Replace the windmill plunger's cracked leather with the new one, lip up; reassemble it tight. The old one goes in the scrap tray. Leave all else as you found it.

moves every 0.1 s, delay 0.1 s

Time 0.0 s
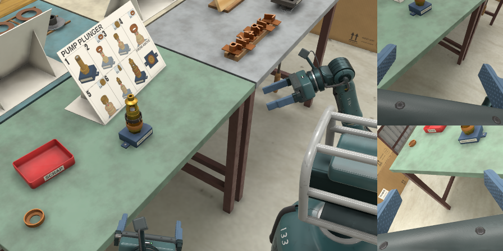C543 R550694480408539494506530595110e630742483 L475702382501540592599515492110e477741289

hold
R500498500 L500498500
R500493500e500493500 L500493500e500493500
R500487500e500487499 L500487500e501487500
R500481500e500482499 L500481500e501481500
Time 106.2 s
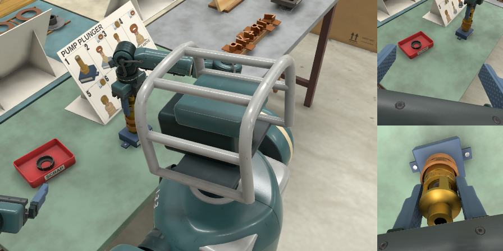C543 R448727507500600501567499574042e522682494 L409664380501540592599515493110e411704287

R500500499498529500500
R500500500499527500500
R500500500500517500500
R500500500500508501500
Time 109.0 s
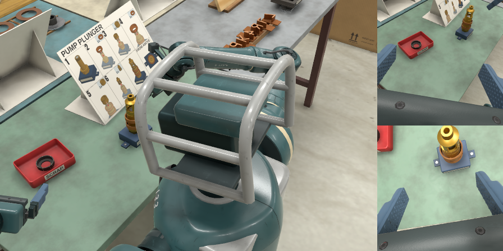C543 R465699488452584527558507581090e562672490 L409665380501540592599515492110e411704287

hold
hold
hold
hold
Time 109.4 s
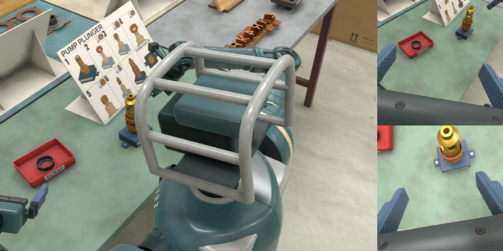C543 R465699488453584527558507581090e562672490 L409665380501540592599515492110e411704287

hold
hold
hold
hold
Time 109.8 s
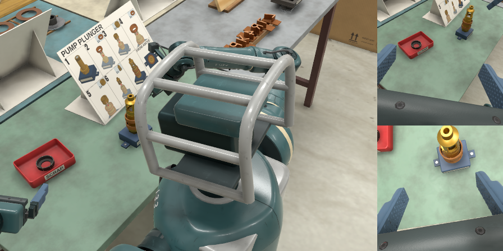C543 R465699488453584527558507581090e562672490 L409665380501540592599515493110e411704287

done
